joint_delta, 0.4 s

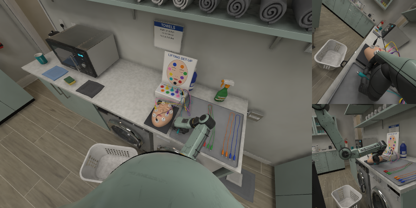R joints 30 12 89 40 -101 -90, 522 -105 26, 5 2 -100, 39 92 4, 0, tips 22 43 128, 25 68 130, 8 52 79, -13 50 71. Torso joints 799. Base. Camera 104 8 871, 60 7 -80, 11 -99 0

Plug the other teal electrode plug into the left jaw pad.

R500499513502493503500t501505498i501495498m500501498r500501497 B500500500
